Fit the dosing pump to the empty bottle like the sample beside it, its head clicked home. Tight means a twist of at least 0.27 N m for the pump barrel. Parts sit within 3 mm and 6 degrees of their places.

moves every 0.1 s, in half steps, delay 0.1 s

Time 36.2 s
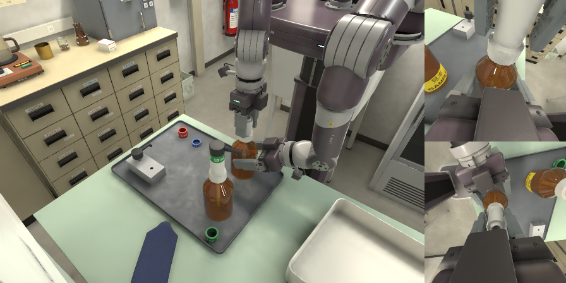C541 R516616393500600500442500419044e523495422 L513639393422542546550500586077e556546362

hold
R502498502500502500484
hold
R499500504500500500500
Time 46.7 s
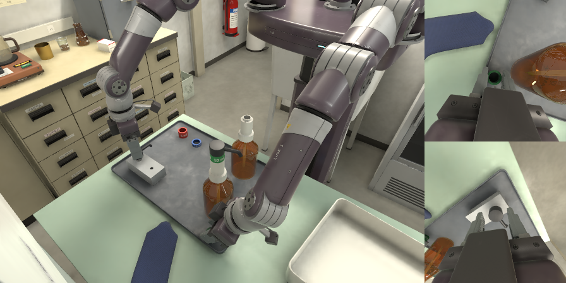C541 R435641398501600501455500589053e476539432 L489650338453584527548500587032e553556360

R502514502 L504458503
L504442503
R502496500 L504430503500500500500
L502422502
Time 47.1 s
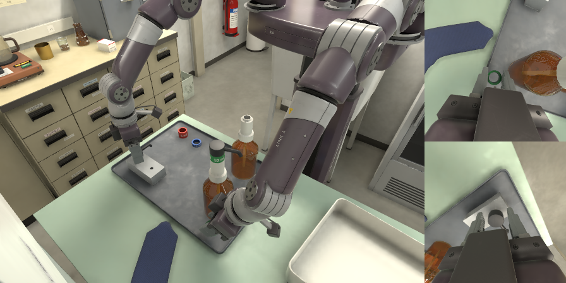C541 R435643398501600500455500589053e476541432 L489639338452584526548500588032e551542359

L502412502500498500500
L502400502500494500500
L502394502502494500500
L502392502502494500500
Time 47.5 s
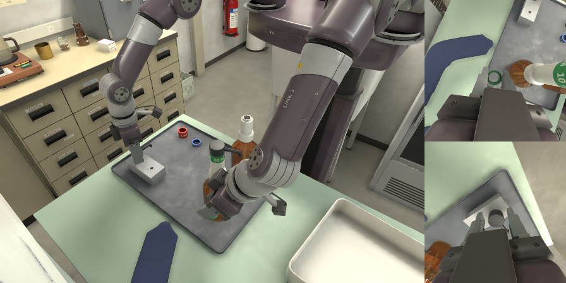C541 R435643398501600500455500589053e476541432 L489622338451584524545501589032e551527359

L503392505502494500500
L504394511500492498500
L510398522500492498500
L516402533502492500500
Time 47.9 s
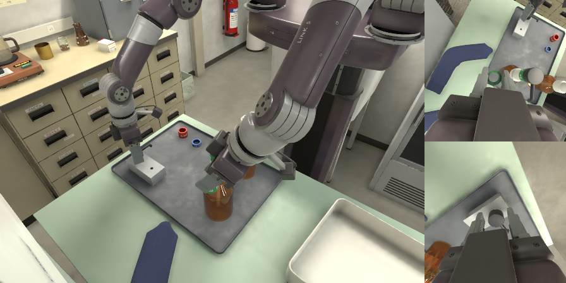C541 R435643397500600500455500589053e476541432 L490600339450584521540501592032e554507363

L523414551502490500500
L531428567500488498500
L536452582500490498500
L540476591502490500500
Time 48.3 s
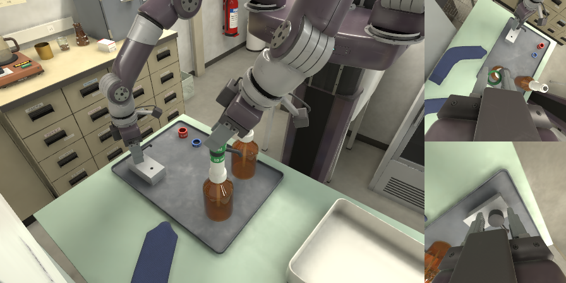C541 R435643398501600500455500589053e476541432 L495583351448584517532501595032e560487373

L542498595502492500500
L544512595502494500500
L544520595502494500500
L544522593500494500500
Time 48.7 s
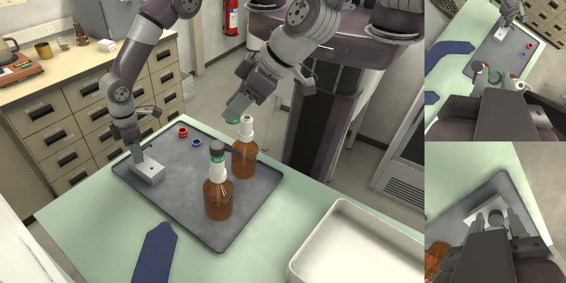C541 R435643398500600500455500589053e476541432 L504584373446583514525500597032e565477387

L542524585500496498500e499496536
L538526572500496498500e493500529
L527524554500494500500
L520520536
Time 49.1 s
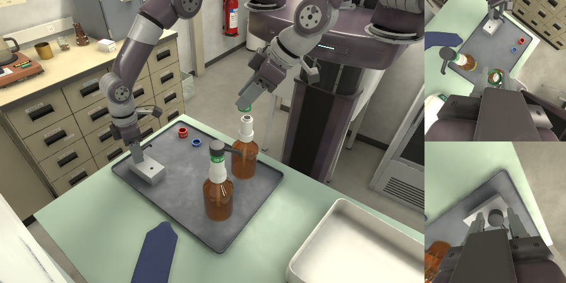C541 R435643398500600500455500589053e476541432 L511589388447584512522500598032e565476393

L513514521502496500500
L508512514
L505510507500498500500
L504506503500498500500
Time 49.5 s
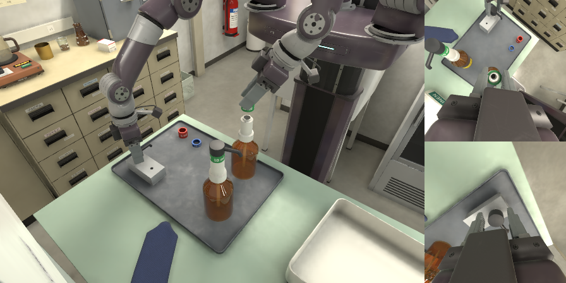C541 R435643398500600500455500589053e476541432 L513592392446584511519500598032e564478395

L504502503500498500500
hold
hold
hold
hold
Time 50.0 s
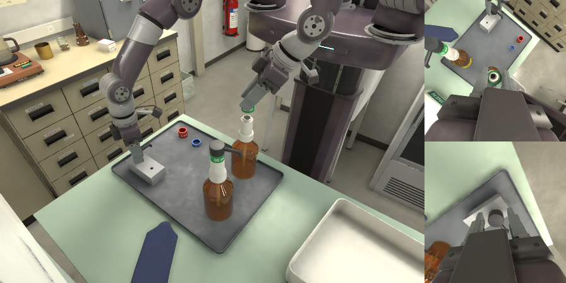C541 R435643398500600500455500589053e476541432 L513593392446584510518500598032e564479396

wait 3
L498508502497500491500
L495518503495500481500
L495524505494500475500
L495526503495500473500
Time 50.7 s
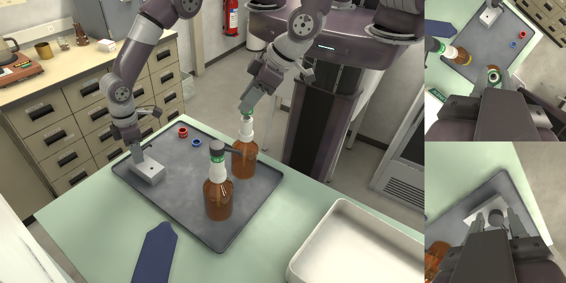C541 R435643398500600500455500589053e476541432 L513596392454589509518500598032e561479397

L500520502497500481500
L502512500
L508506499498500500500
L512502500500500502500
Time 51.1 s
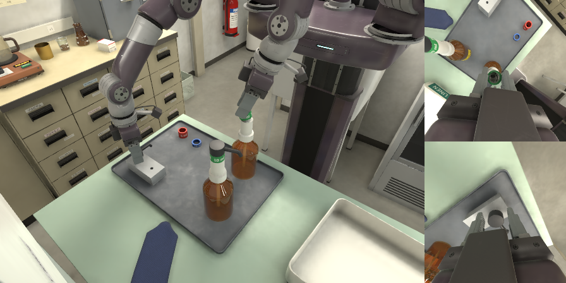C541 R434643398501600500455500589053e476541432 L512600393465593507518500598032e555481397

L510500500502500511500
L508502499503500517500
L506504501504500525500
L504504501505500527500
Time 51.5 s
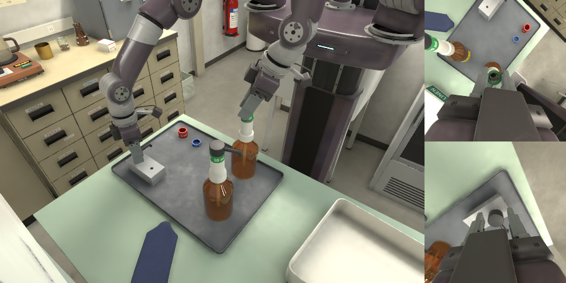C541 R435643398500600500455500589053e476541432 L513601393457590508518500598032e557482397

L504502499505500519500
L502502500
L502504500500500502500
hold
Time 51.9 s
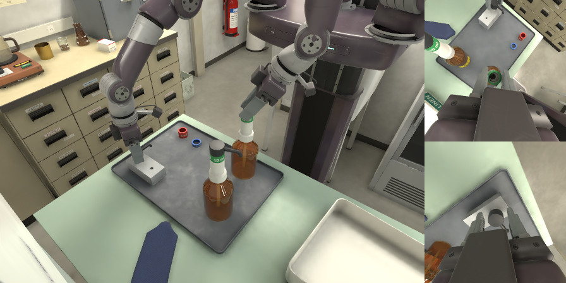C541 R435643398500600500455500589053e476541432 L513601392446584510518500598032e560486394

L502504500
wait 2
R502498500500500500478 L502504500500500498540
L502504500500500498540
L502502500500500500540
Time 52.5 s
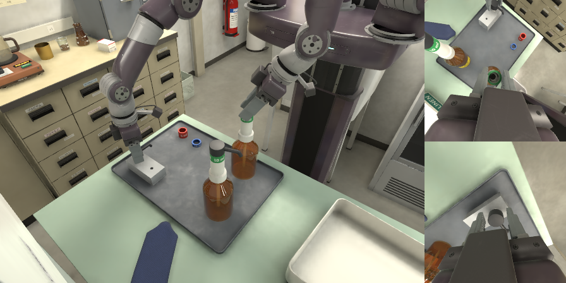C541 R435643398500600500455500589033e476542432 L513602392446584510518500598053e559486394

L502498502500500500526
hold
R504498503500500502497
R502492502 L502498500
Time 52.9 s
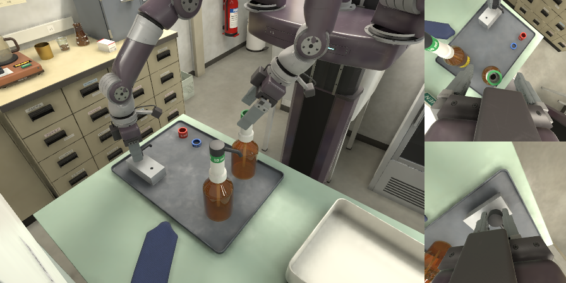C541 R435643398500600500455500589033e476541432 L513602392446584510518500598094e559486394

R502480500e502498500 Le508502503
R502460500e496464499 L507506497499502504500
R504440501 L515518495503504509500
R514422502 L520534489505510515500
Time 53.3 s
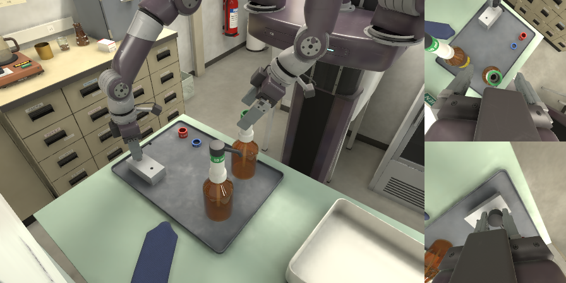C541 R435639398500600500455500589033e476537432 L513602392446583511519500598094e561487394

R531412508 L525552486508514522500
R555412512 L524560488511516528500
R574420516 L520560491511518530500
R588432520500502498500 L513556496511518530500
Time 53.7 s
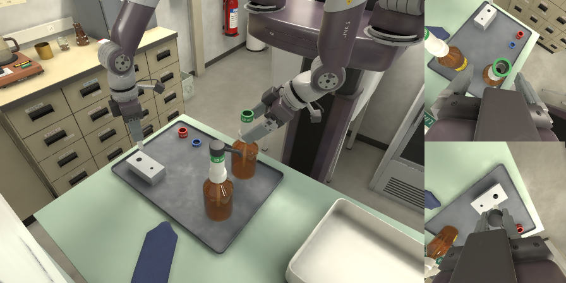C541 R441622399499600500455500589033e479516433 L517613390436573521529498596094e560502381

R593442523 L506552503511518530500
R598446522 L497552508511518530500
R599446516 L488556510511518528500
R600448508 L486556512508514524500
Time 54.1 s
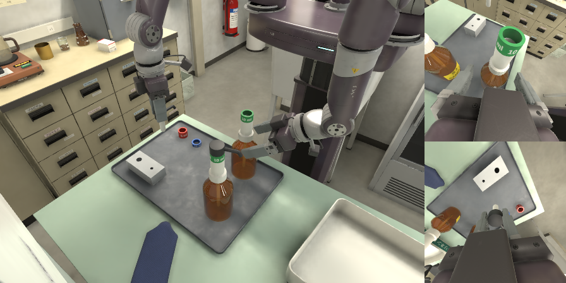C541 R462607404499600499455500590033e494493436 L518626390424553538544498590094e562530366

R599448502 L488550512505510517500
R599446493 L488540512502506511500
R600448488 L486532512501502504500
R599448481501502496500e558458502 L488522508
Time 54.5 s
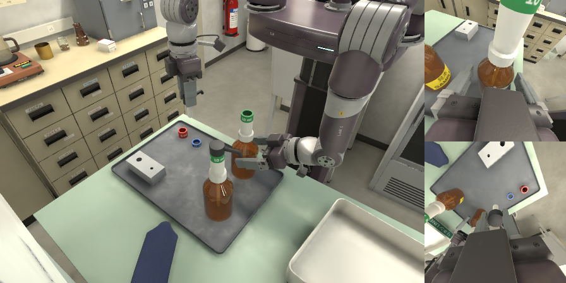C541 R483596403499600499455500590033e508481438 L515637392422542546551500586094e561545366

R596448473e558462502 L495510505
R593452468e555472502
R589458469e550480503
R576466473e540486501
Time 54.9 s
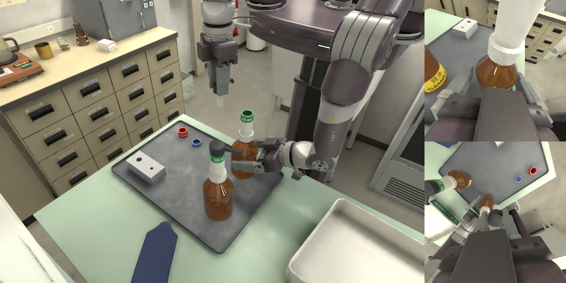C541 R503586397499600500456500590033e521474439 L513639393422542546551500586094e560546367

R559480478e529494497
R541490485e517500495 L500498502
R528500491e511502494
R517504497e505504493
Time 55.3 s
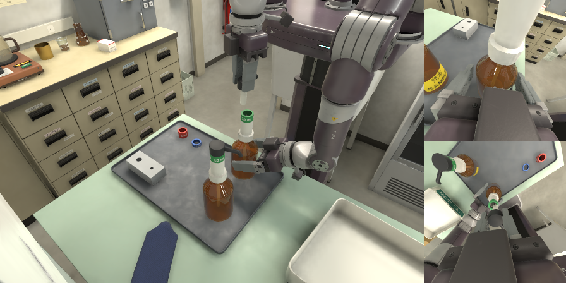C541 R514582393500600500456500590033e526474438 L513639393422542546550500586094e560546367

R508506499500502500500e501504494
R504504501e499504496
Re498502498
hold
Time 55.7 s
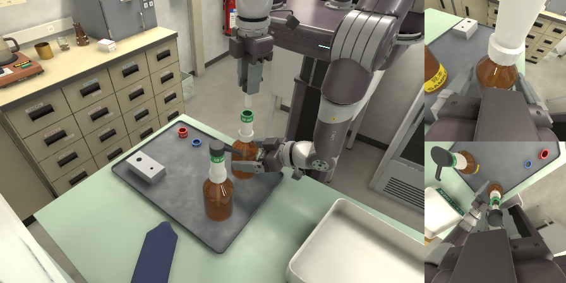C541 R516584392500600500457500590033e526474438 L513639393422542546550500586094e560546367

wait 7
L498500502
hold
hold
hold
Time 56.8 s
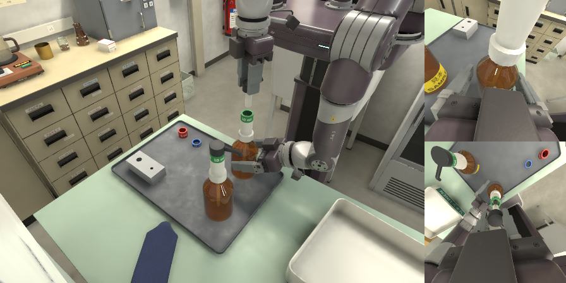C541 R516584392500600500457500590033e526474438 L513639393422542546550500586094e560546367

L502498502500500500479
hold
hold
hold
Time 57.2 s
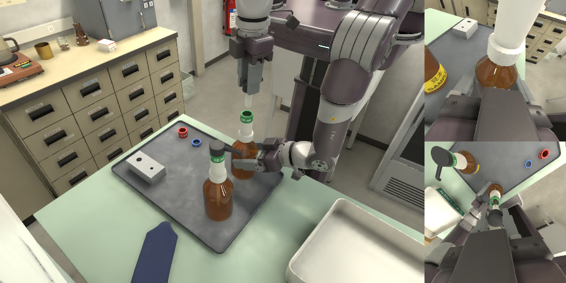C541 R516584392500600500457500590033e526474438 L513639393422542546550500586078e560546367

hold
L500498502500500500494
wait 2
R500510502
R500520502
R500528502
R500534502
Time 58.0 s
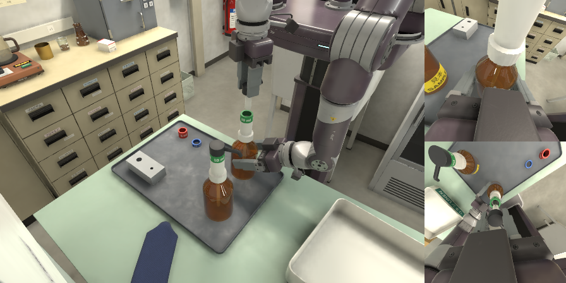C541 R515587392500600500457500590033e525476435 L513639393422542546550500586078e560546367

R500536502
R501532504
R502516502
hold
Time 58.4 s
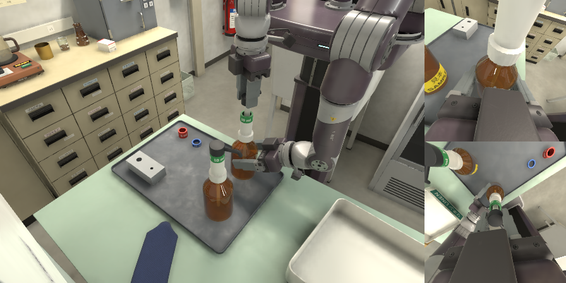C541 R515594392500600500457500590033e525480432 L513639393422542546550500586078e560546367

hold
R500516502
R500532502
R500532502
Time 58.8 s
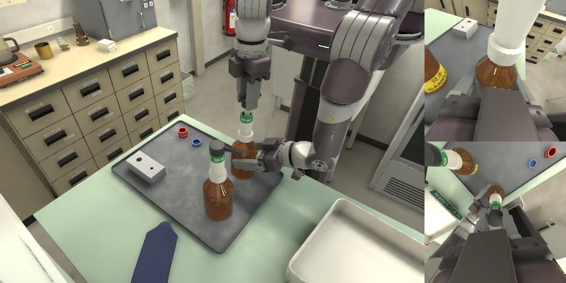C541 R515597392500600500457500590033e524482430 L513639393422542546550500586078e560546367

R502524502
R501512504
R501506504 L502498502
hold
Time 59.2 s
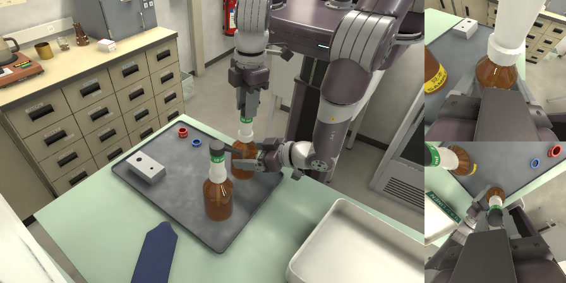C541 R515600392500600500457500590033e524484428 L513639393422542546550500586078e560546367

hold
R501506504500500500490
R501506504500500500490
R501506504500500500490
